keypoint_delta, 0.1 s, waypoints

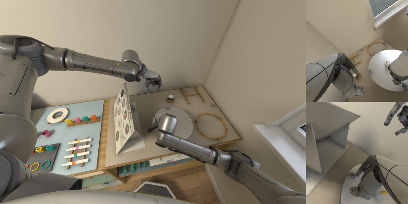R 31 653 365, 0 100 0, -19 0 98, 21, tips 14 25 134, 16 78 135, 7 47 76, -11 43 69. L 4 473 506, 0 100 0, -93 0 -35, 24, tips 14 -23 135, 17 -79 136, 7 -47 80, -11 -44 71. Base. Camera 1628, 0 76 65, 100 0 0

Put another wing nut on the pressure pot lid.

R498500500503501497501500506t500497500i500504499m500499502r500500500 L500500500503501503495501499t500500500i500500500m500501500r500500500 B500500500
